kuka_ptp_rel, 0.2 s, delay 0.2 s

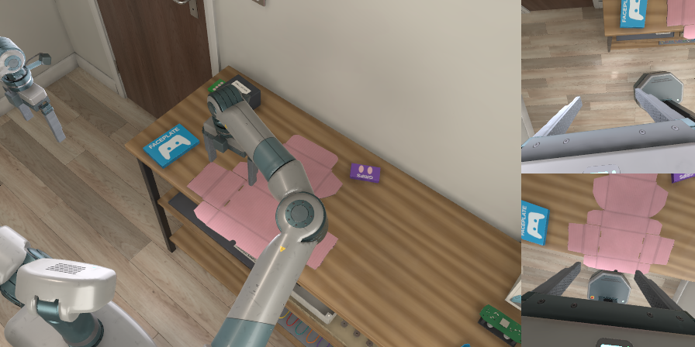R joints 109 0 -90 70 -73 97 -108, 610 101 243, 0 0 -100, 0 -100 0, 128. L joints 14 114 -3 102 115 -96 10, 393 605 284, 0 0 -100, 0 -100 0, 128. Torso joints 601. Base. Camera -4 -457 1362, 47 35 -81, 59 -81 -1

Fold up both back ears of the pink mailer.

R: PTP_REL {A1 0.23, A2 0.30, A3 0.14, A4 0.90, A5 0.09, A6 -0.07, A7 0.62}
L: PTP_REL {A1 1.15, A2 -0.03, A3 -0.59, A4 0.47, A5 -0.01, A6 -0.24, A7 0.19}
SET_base({forward 1.0, left 0.3, turn_left -0.01})
